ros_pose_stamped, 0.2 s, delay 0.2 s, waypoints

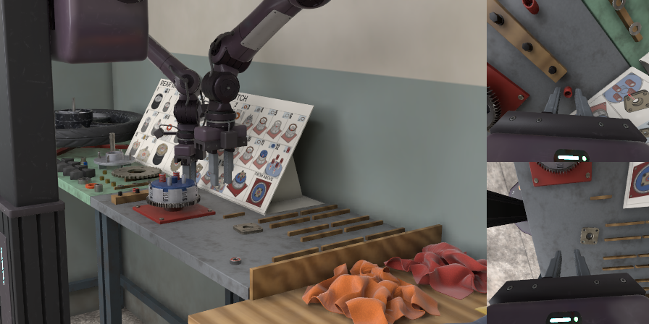R 289 -126 132, 0 0 -100, 100 0 0, 24. L 413 250 24, 0 0 -100, 76 65 0, 28. Base. Camera -521 -1466 508, 53 82 -21, 84 -54 0
right_pose: {position: {x: 0.2886, y: -0.1261, z: 0.1323}, orientation: {x: -0.705, y: -0.709, z: -0.001, w: 0.001}}
right_gripper: {position: 0.0239}
left_pose: {position: {x: 0.4132, y: 0.2495, z: 0.0236}, orientation: {x: -0.421, y: -0.907, z: -0.001, w: 0.002}}
left_gripper: {position: 0.0278}
base: {forward: 0.0000, left: 0.0000, turn_left: 0.000}

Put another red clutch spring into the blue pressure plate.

right_pose: {position: {x: 0.2879, y: -0.1263, z: 0.1328}, orientation: {x: -0.708, y: -0.706, z: -0.002, w: 0.004}}
left_pose: {position: {x: 0.4127, y: 0.2497, z: 0.0238}, orientation: {x: -0.423, y: -0.906, z: -0.002, w: 0.002}}
left_gripper: {position: 0.0238}
base: {forward: 0.0001, left: 0.0000, turn_left: 0.000}
